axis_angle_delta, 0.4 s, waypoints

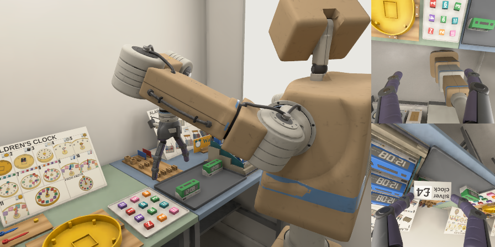R 389 -317 148, 62 17 -77, -34 94 -7, 75, tips 0 -48 146, 0 44 147. L 367 180 273, 0 0 -100, 0 -100 0, 126, tips 0 75 146, 0 -74 147. Base. Camera -151 747 636, 60 -75 -29, -79 -62 -3

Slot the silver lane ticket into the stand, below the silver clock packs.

right position: -1.1 -14.5 -0.9; rotation: 0.08 -0.82 -0.57 28.3; gripper: 6.1; thumb: 0.0 0.9 0.0; index: 0.0 -1.3 -0.1
left position: 0.0 0.0 0.0
base: 0.0 0.0 0.0
